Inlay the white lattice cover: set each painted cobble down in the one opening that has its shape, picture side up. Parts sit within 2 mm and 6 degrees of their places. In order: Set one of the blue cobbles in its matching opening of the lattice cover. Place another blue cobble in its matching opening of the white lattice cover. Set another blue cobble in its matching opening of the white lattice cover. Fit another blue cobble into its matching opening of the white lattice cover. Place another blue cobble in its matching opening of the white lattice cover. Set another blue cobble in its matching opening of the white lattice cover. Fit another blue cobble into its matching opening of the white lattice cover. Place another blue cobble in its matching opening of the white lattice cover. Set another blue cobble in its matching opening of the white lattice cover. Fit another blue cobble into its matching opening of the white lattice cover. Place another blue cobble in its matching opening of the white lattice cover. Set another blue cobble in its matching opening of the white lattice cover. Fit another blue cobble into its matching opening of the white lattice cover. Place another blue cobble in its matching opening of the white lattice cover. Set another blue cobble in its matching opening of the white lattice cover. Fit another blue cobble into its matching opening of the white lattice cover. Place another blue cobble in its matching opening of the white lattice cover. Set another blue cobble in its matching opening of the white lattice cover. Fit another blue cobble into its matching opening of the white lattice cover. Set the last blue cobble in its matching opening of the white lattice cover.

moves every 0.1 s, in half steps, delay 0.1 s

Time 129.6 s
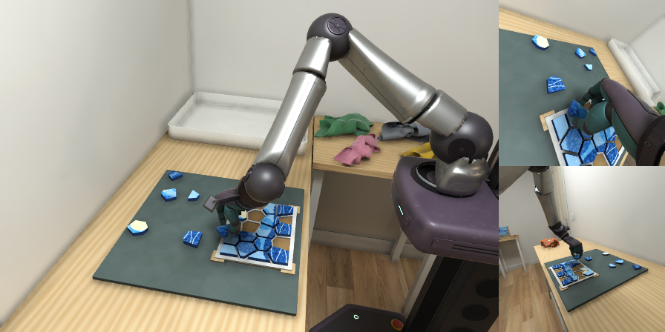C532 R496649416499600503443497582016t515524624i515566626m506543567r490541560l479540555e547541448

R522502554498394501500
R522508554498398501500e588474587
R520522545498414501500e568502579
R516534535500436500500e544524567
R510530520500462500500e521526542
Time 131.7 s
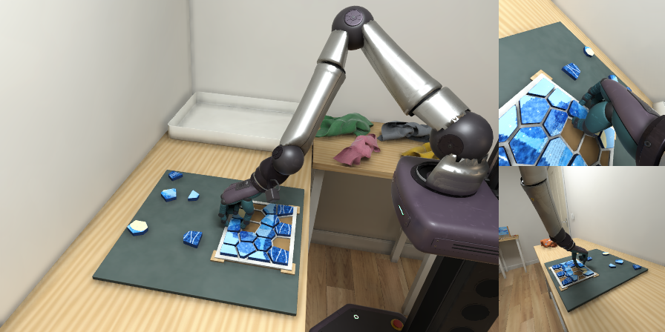C532 R499658428497600500400497509016t515524624i515566626m506543567r490541560l479540555e566540472

Rt500499500i500501500
Rt500497500i500504500
Rt500495500i500506500
R503496500t500488500i500515500m500500502r500500502l500500502
R503478500t500492500m500500505l500499503
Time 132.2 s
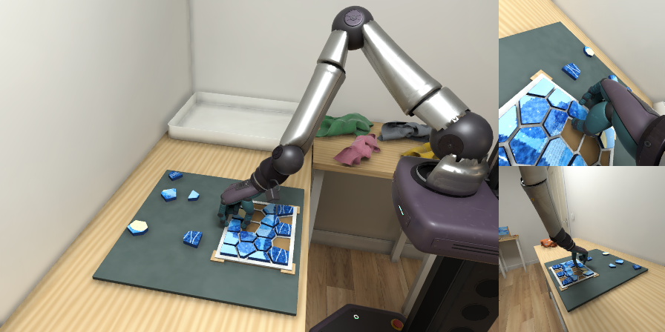C532 R499658428497600500400497509019t515522625i515569626m506543567r490541560l479540555e566540472

R499458498t500496500i500506500m500500505l500498503
R477454489500498500500m500500504r500500502l500499503
R448462476500496500500
R407478457500492500500r500500502e450492438
R378492445500490500500m500500501r500500502e429512426
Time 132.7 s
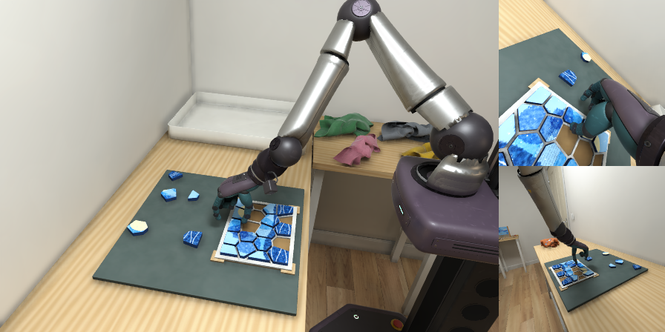C532 R496651426497600500400497508034t515513625i515580626m506543573r490541564l478539559e566533467

R381512445500490500500e425534434
R405528455
R447528474500496500500
R477516489
hold
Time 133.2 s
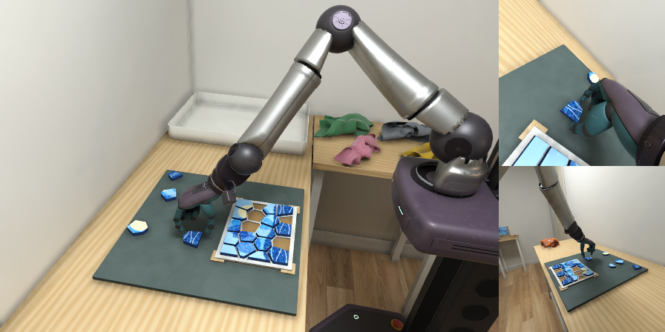C532 R474654416498600500400498503034t515513625i515580626m506543574r490541565l478539559e552539454

hold
hold
R501508502
R501518502500502500500
R501524502
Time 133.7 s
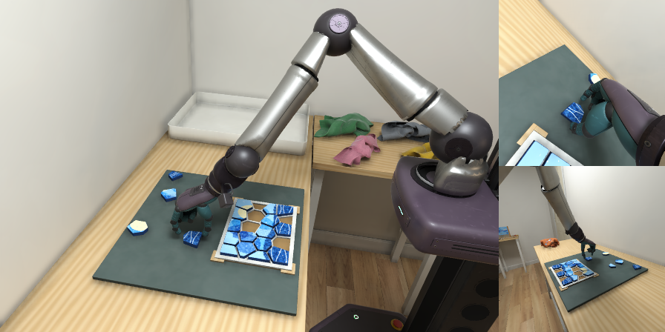C532 R473655416498600500400498502034t515513625i515580626m506543574r490541565l478539559e551540454

R503522500
R503514500
R503506500
hold
hold
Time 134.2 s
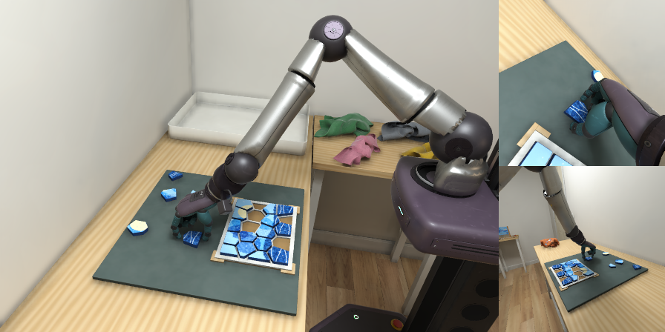C532 R473659416498600500400498503034t515513625i515580626m506543574r490541565l478539559e550543455

hold
Rt500505500i500495500
hold
Rt500505500i500495500
Rt500504500i500494500
Rt500504500i500493500
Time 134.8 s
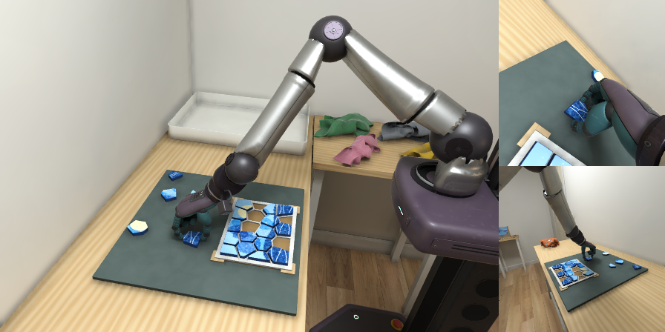C532 R473659416498600500400498503026t515518625i515575626m506543574r490541565l478539559e550543455

R503494500500502500500t500501499i500497499
R503472500t500505499i500494499m500500498r500500499l501500499
R506448501501500502500i501495499m500500497r500500497l501500497
R527444500500498503500t501507499m500500497e532454504
R559456499500498503500i501495499m500500497r499500497l500500497e539462523
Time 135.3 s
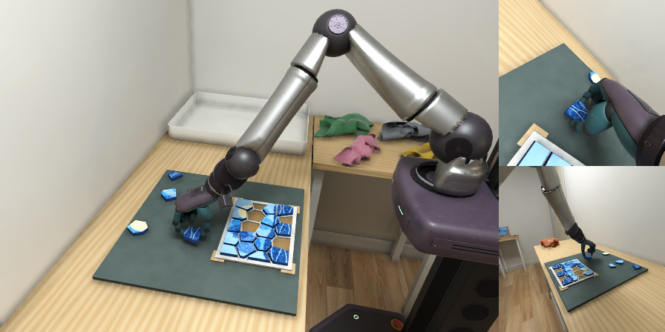C532 R473654416498600501400498503025t515518624i515573626m506543572r491541564l479539558e551540453

R604474501501500504500m500500497r499500497e551474550
R639484498500500507500t500505499m500500497r500501498l500501498e560480562
R662492496499500508500e565490569
R671496494499500508500e561500567
R672502496500502507500e553512563
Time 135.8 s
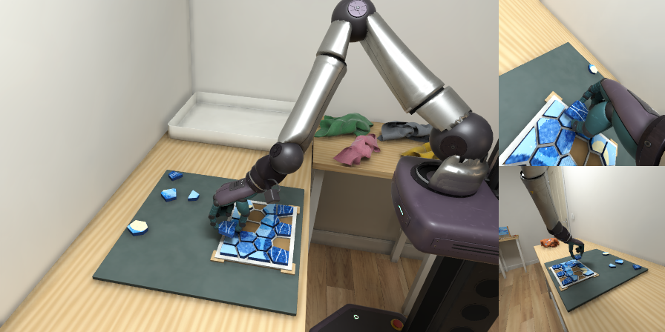C532 R499649416493600501400493503024t515519624i515573625m506543568r490541560l479540555e563533463

R667508495500502507500e541524559
R641520496500500507500e518544551
R605530495e499556543
R562526497e492546526
R529516499500500500500e494526512
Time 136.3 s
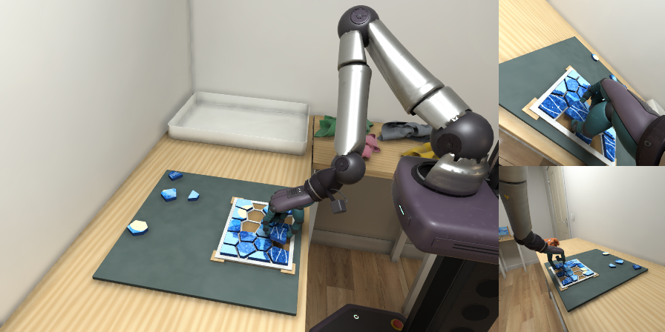C532 R527652415488599501401488504024t515519624i515573625m506543568r490541560l479540555e570540476

hold
hold
hold
R502504499
R500508497
R500512497500502500500
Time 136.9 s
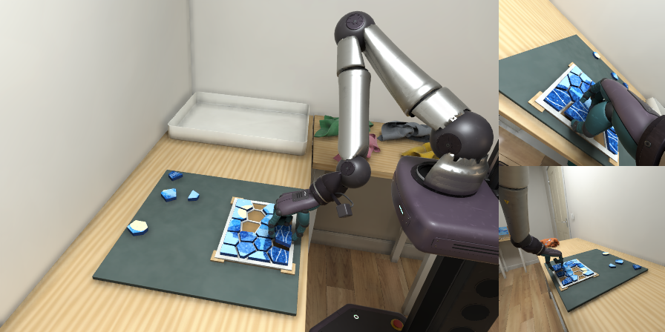C532 R531655415488599501401488504024t515519624i515573625m506543568r490541560l479540555e569543477

R502512499
R502508499
hold
hold
hold
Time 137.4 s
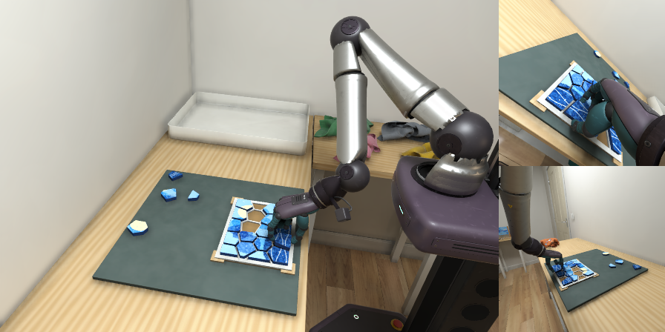C532 R530657414488599501401488505024t515519624i515573625m506543568r490541560l479540555e567546478

Rt501504500i500496500
Rt500501500i500499500
R503500500500498500500t500499500i500501500
Rt500497500i500503500
Rt500496500i500504500
Rt500497500i500503500
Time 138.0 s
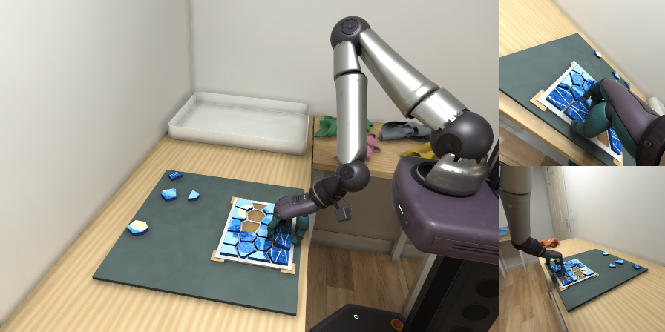C532 R531657414488599501401488504028t515517624i515575626m506543568r490541560l479540555e567546478

Rt500499500
R500496500i500501500m500500503r500500502l500500502
R502482499m500500505r500498503l500499503
R502468499m500500505r500499504
R503470500r500499503l500499502
Rl500500502
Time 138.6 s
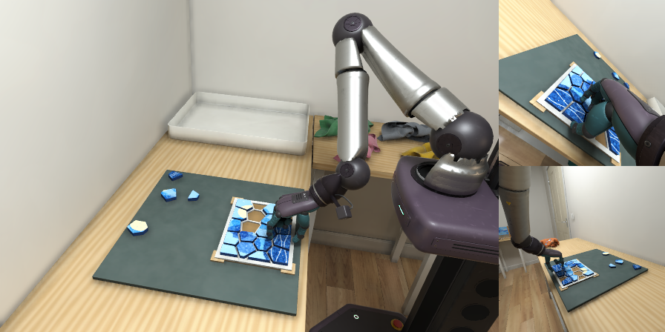C532 R531654414488599501401488504031t515515624i515578626m506543572r491540563l478539557e568543477

R503496500500502500500m500500501r500500502
hold
hold
R502498499
R500498500
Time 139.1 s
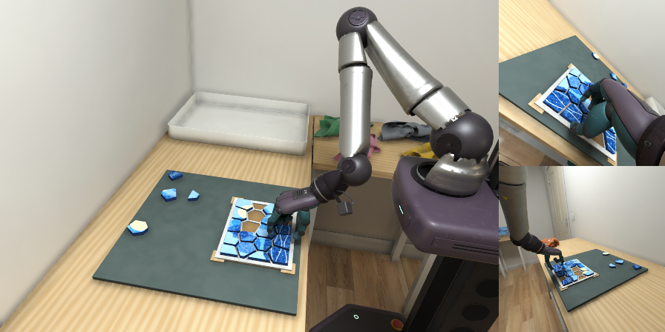C532 R531652414488599501401488505031t515515624i515578626m506543574r491540566l478539559e569541476

R497500500500500493500
R493504500499500486500
R489504498499500481500
R488504497500500483500
R492506496499500488500
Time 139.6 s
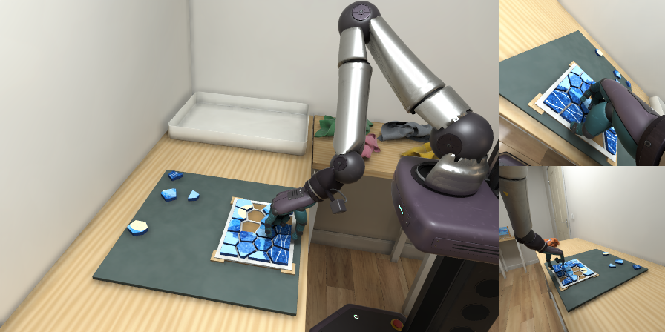C532 R529653414496600501400496505031t515515624i515578626m506543574r491540566l478539559e569537473

R499512498e493508500
R500512500e494516509
R501510502
R498506501
R496502501
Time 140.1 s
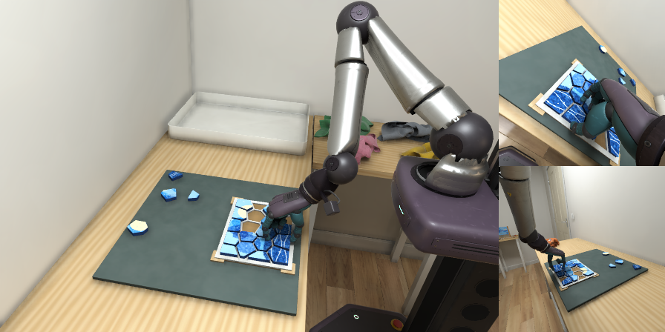C532 R529655414500600500400500505031t515515624i515578626m506543574r491540566l478539559e568537472

R493500500
R493498500
hold
hold
R506494501
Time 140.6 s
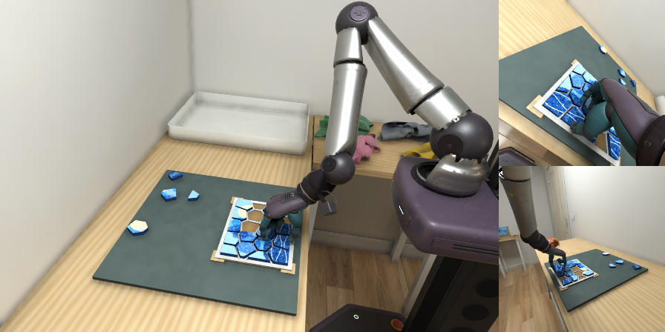C532 R527656414500600500400500505031t515515624i515578626m506543574r491540566l478539559e568537472

R510488500
R518482501
R524482502
R520486503
R512492503
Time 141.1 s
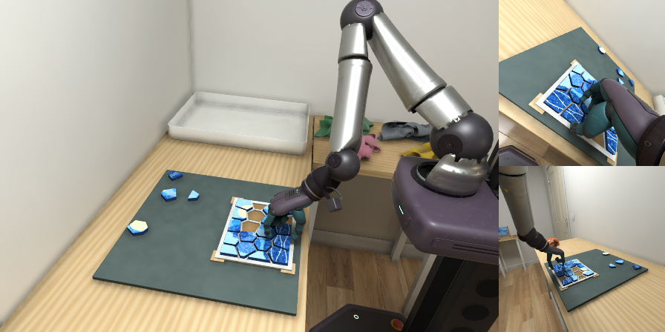C532 R530653414500600500400500505031t515515624i515578626m506543574r491540566l478539559e570535472

hold
R503500500
hold
R498498501t500498500i500503500
R481490511500508500500
R457480526500516500500e511478487
R421480545500530500500e504478482
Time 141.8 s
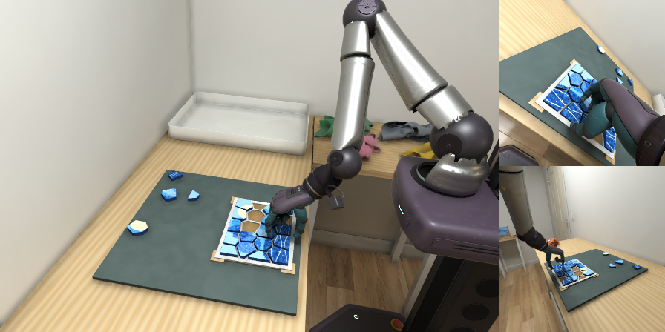C532 R530652415500600500400500506033t515514624i515580626m506543574r491540566l478539559e571533471

R394484562500542500500e491488481
R374490572501548502500e476500478
R369494575501550502500e465510479
R368498576501552502500e458522479
R369498575501552502500e451530481
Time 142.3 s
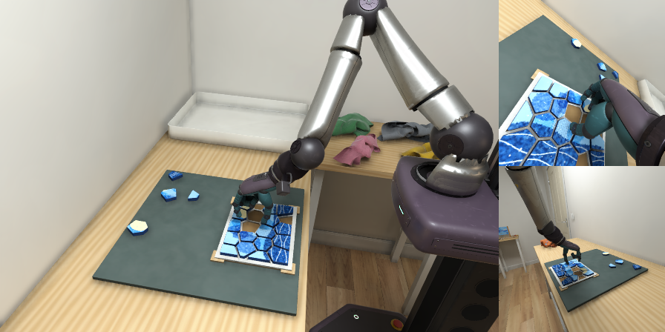C532 R507650428500600501406500534034t515513624i515581626m506543574r491540566l478539559e569531467

R369498575501552502500e447540482
R368496576501552502500e444550481
R369498578501552502500e441560481
R369500578502552503500e438572479
R369502575502550503500
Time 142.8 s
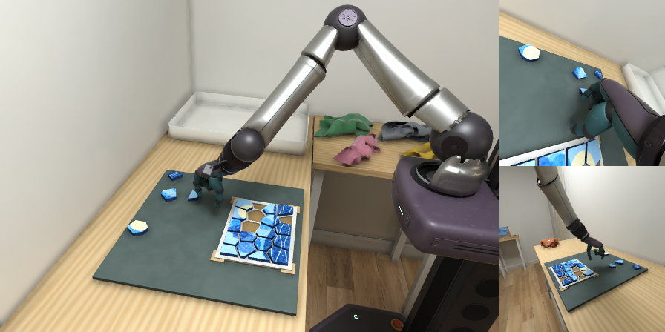C532 R478649445500600501427499568034t515513624i515581626m506543574r491540566l478539559e557540463

R373506573502550503500
R394520562501542502500
R422532549501532502500
R457528529501518502500
hold
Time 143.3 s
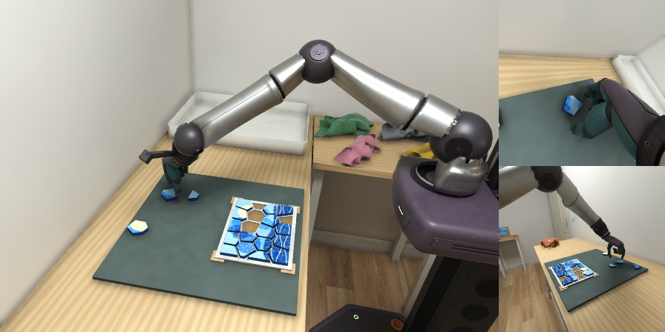C532 R453653459500600501453499588034t515513624i515581626m506543574r491540566l478539559e544559456

hold
R501500502
hold
R503502500
R503508500
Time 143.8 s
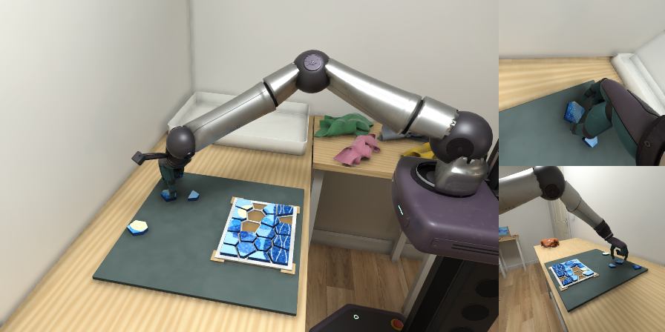C532 R450655461499600502456498590034t515513624i515581626m506543574r491540566l478539559e542562455

R503518500
R501524502
R500524500
hold
hold
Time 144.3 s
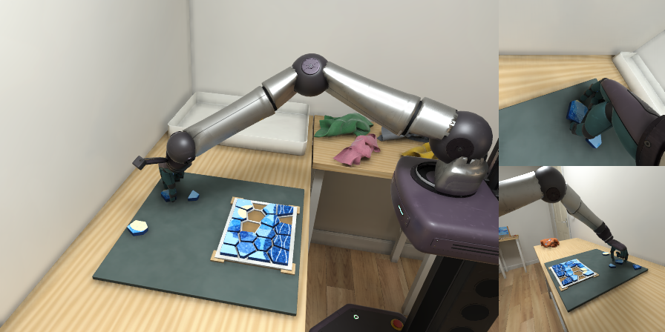C532 R450658461499600502456498590034t515513624i515581626m506543574r491540566l478539559e541564455

R503500500
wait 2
Rt500506500i500495500
R503498500500502500500
Ri500495500
Rt500504500i500494500
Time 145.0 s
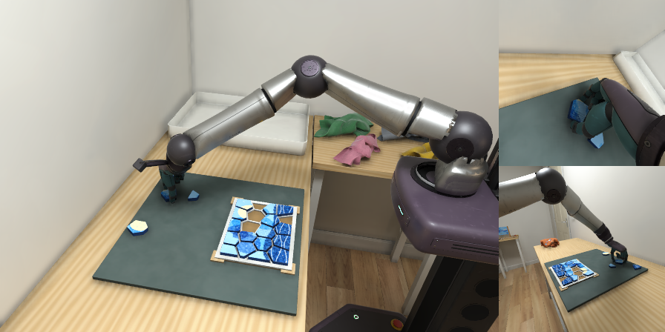C532 R450659461499600502457498590028t515517624i515577626m506543574r491540566l478539559e541565454

Rt500499500i500498500
R501494502t500504499i500495499m500500499r500500498l501500499
R501472502m500500497r500500497l501500497
R504448499t500507499i500495499
R523442488500506500500m500500497r500500497l500500498
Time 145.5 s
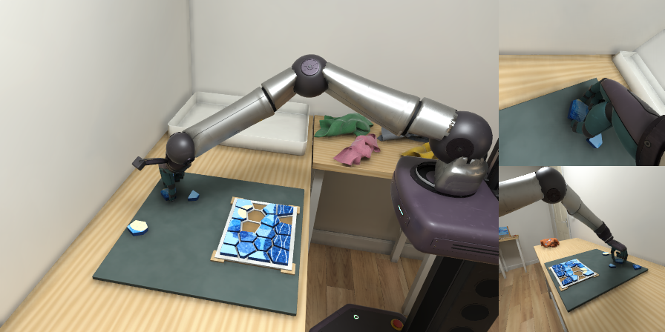C532 R450657461499600502457498590026t515518624i515574625m506543572r491540564l479539557e541565454

R548454475497514500500m500500497l500501498
R584472456493526498500r499501498
R615484444490536497500
R634492432489542495500t500505500m500501498r500501498l500500499
R641496429489544495500
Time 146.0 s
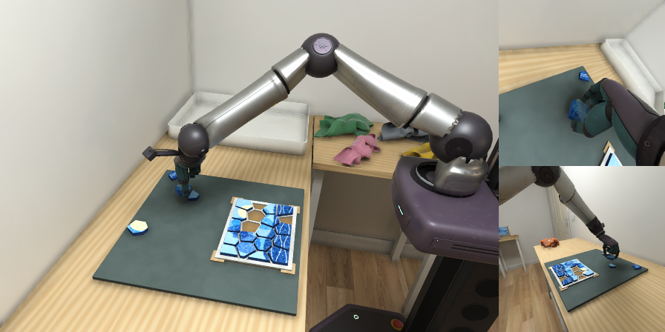C532 R465650453500600498472502596026t515518624i515575625m506543569r490541561l479540555e546553456

R643498428489544495500
R643500428488544497500
R646502429489544498500
R641508432489544498500e521474509
R618518441490538500500
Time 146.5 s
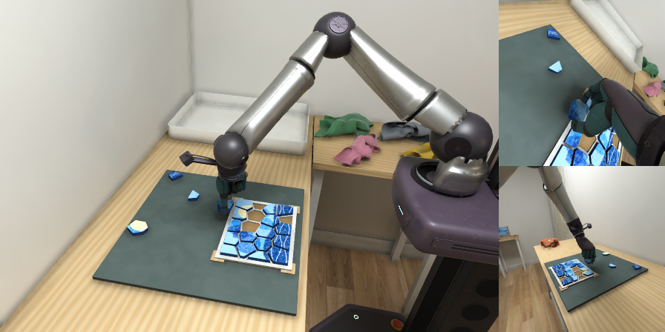C532 R496650437499600490504510599026t515518624i514575625m506544567r490541560l479540554e552542457

R590530457492528499500
R553526474494516499500
R526514488
R509504496
hold
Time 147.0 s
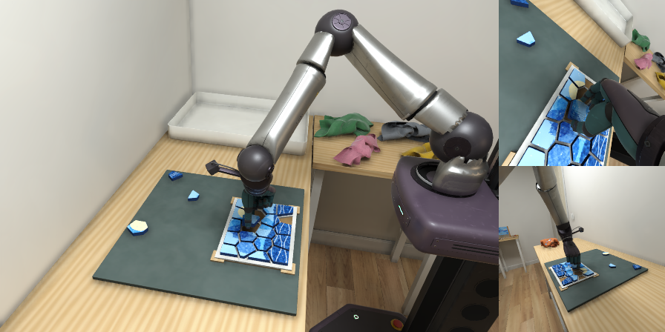C532 R510654430497599486520514597026t515518624i514575625m506544567r490541560l479540554e553541458

hold
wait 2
R503504500500502500500
R503510500
R502514499
R502514499
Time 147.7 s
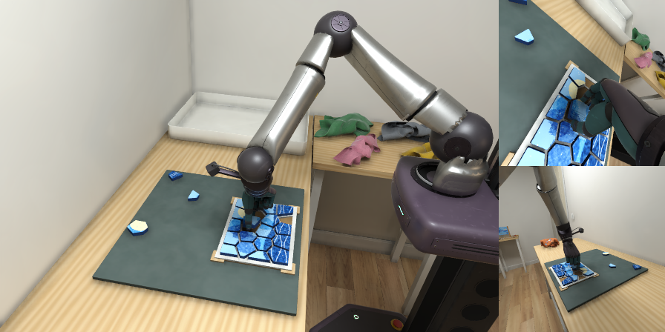C532 R510655430497599486521514597026t515518624i514575625m506544567r490541560l479540554e553541458

hold
R501504502
hold
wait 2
Rt500503500i501497500
Rt500501500i500499500
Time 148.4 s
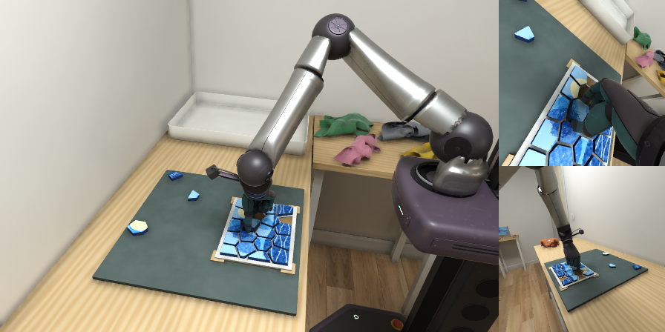C532 R510657429497599486521514597026t515518624i514575625m506544567r490541560l479540554e552543458

Rt500498500i500502500
Rt500496500i500504500
Rt500496500i500504500
R502498499500498500500m500500502r500500501l500500501
Rt500499500m500499504r500499503l500500502
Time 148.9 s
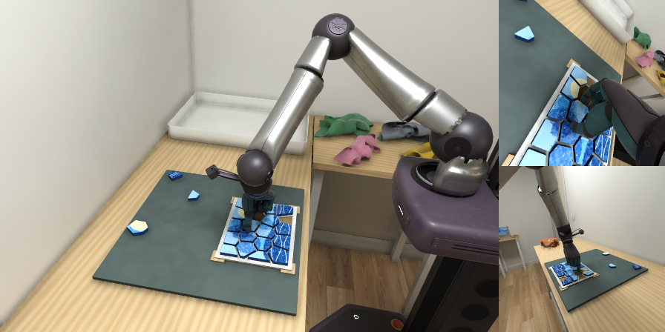C532 R510657429497599486521514597032t515515625i515578625m506544567r490541560l479540554e552543458

R503496500m500499505r500499505l500500503
R503482500m500500504
R501468502500502500500m500500503l500500502
R501468502r500500502
Rl500500501
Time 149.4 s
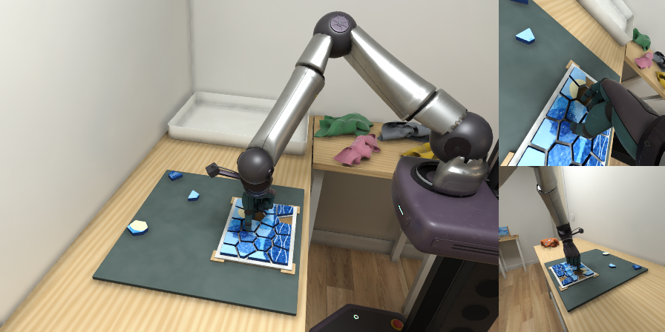C532 R510654429497599486520514597033t514514625i515580625m506543573r490540565l478540557e553541458

Rl501499502
R503498500
hold
R497498500500498500500t500498500i500503500
R474490499503488500500
R445482496503472500500
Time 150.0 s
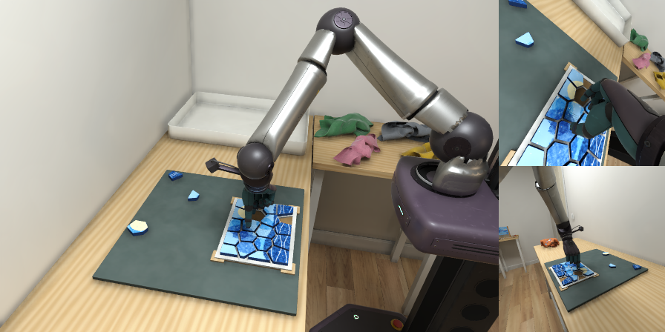C532 R510652429498599486521514597033t514514625i515580625m506543574r491540566l479539560e554539458

R400482491506450501500
R363486488508430501500
R339492486511420502500
R331496485512416503500
R328496484511414505500
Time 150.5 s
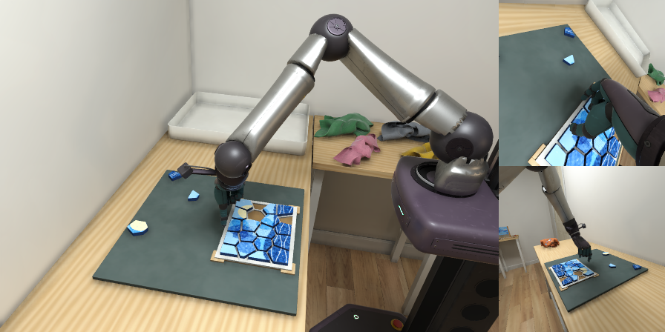C532 R488650428502600491484510598036t514512625i515582625m506543574r491540566l479539560e548543452

R329498486510412507500
R330500488509412509500
R337506487508416511500
R364520490505430511500
R396532494504446509500
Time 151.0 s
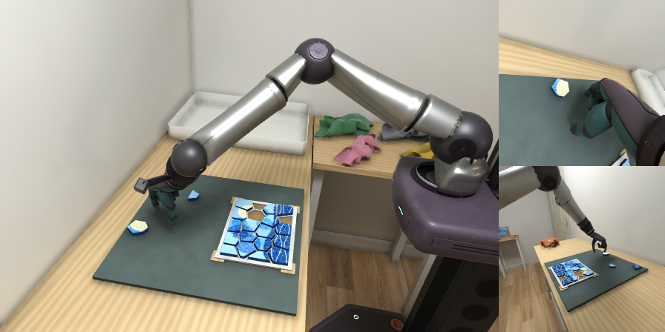C532 R451650425502600499428502569036t514512625i515582625m506543574r491540566l479539560e540556447

R440530496502468506500
R473516500
hold
R501500502500498503500
hold
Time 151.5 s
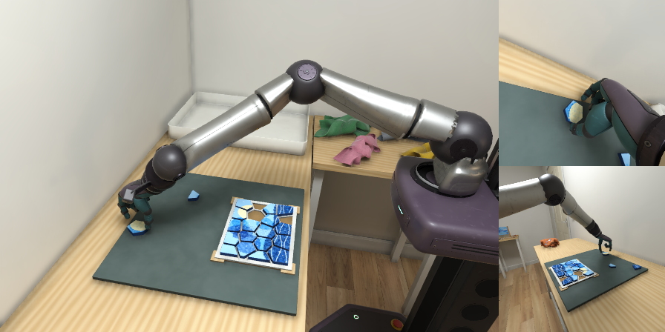C532 R437654424499600502413498549036t514512625i515582625m506543574r491540566l479539560e537565445

R503498500
R503500500
R502508499
R502518499
R502522499
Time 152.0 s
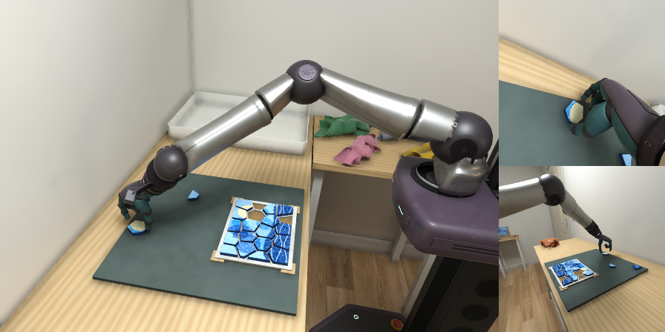C532 R437656424498600501413498549036t514512625i515582625m506543574r491540566l479539560e537565445

R503522500
R503514500
hold
hold
hold
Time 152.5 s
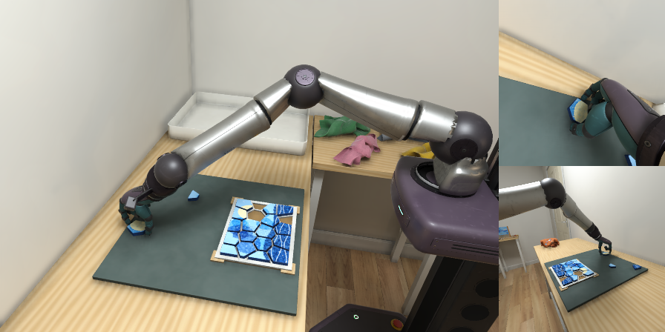C532 R437659424498600501413498549036t514512625i515582625m506543574r491540566l479539560e536568444

hold
Re498486484
R503500500e495476469
R503498500e494466458
Re494468455
Re496470454
Rt501505500i501495500e496478461
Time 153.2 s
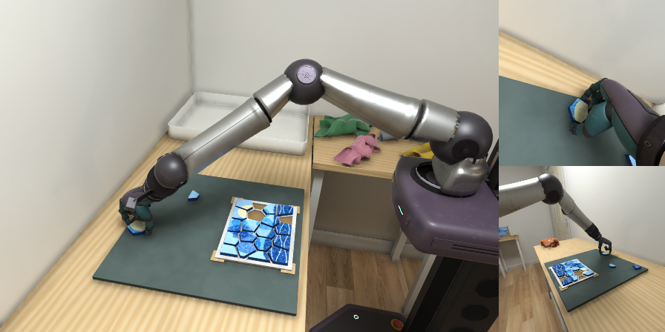C532 R437659424498600501413498549036t514512625i515582625m506543574r491540566l479539560e535563438

R501498502500498500500
Rt500505500i500495500
Rt500504500i500495500
Rt500504500i500495500
Rt500503499i500497499r500500499l500500499
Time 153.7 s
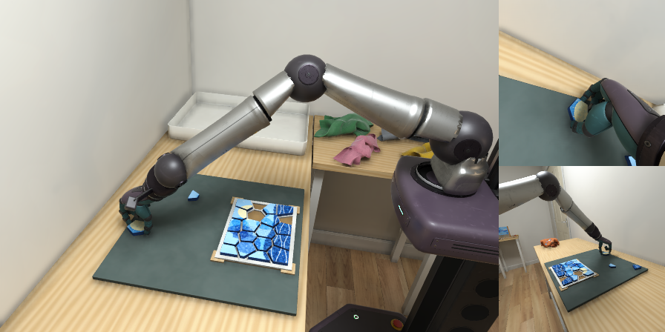C532 R437659424498600501412498548028t515517625i515577626m506543574r491540566l479539560e535560434

R503486500t500504499i500496499m500500497r500500497l500500498
R503460500t500506499i500494499l500500497
R512444503501494502500m500500497r500500497
R536448509501480502500i501494500m500500497r500500497l500500498
R567462518501458504500
R604476528501432504500m500501498r499501498l500501498
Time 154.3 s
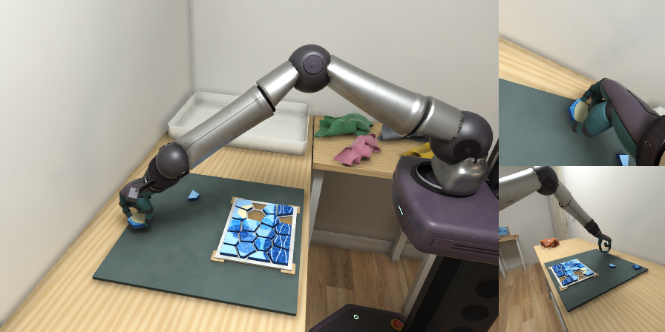C532 R439652424498600502411497545028t515517624i515576625m506543570r491540562l479539556e537553436

R635486533499412506500
R654494534499402506500e588424594
R661498534498398507500e591444595
R661502534498398507500e584460585
R664504534496398505500e573468563
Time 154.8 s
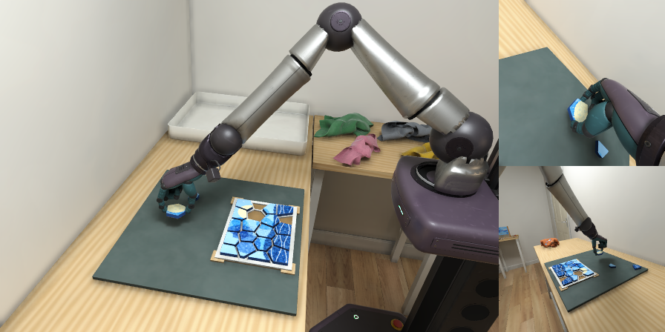C532 R461649430493600501401493493028t515517624i515576626m506544568r490541560l478540555e554535454

R662502536495398504500e558472542
R657502536492396503500e545484534
R656506537492396503500e534496532
R642514535492406503500
R616526530494424502500
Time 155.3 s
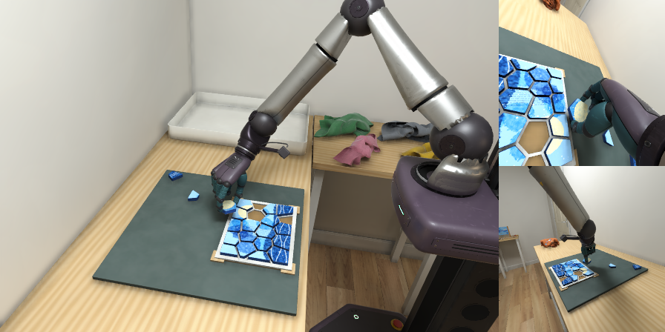C532 R498649438491599491440487421028t515517624i515576626m506544568r490541560l478540555e568530466

R580530521496448498500
R543522511499470498500
hold
hold
hold
